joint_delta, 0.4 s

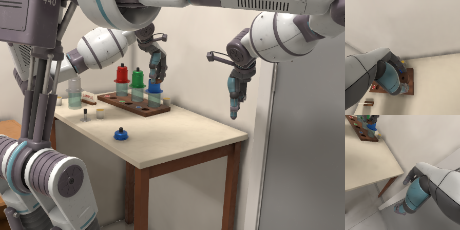R joints 108 79 -124 134 36 -45 61, 495 -294 175, 0 0 -100, 96 29 0, 50, tips 21 9 153, 21 106 155, 9 54 93. L joints 43 25 -30 108 13 -92 42, 714 156 173, -1 0 -100, -99 -17 1, 37, tips 21 -27 154, 34 -84 155, 9 -84 155. Torso joints 542. Base. Camera -803 -813 581, 82 48 -30, 51 -86 4

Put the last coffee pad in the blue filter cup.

R500500500500501500499501t500500500i500499500m500500500 L568509521393545548446485t500492499i500503499m500503499 B500500500
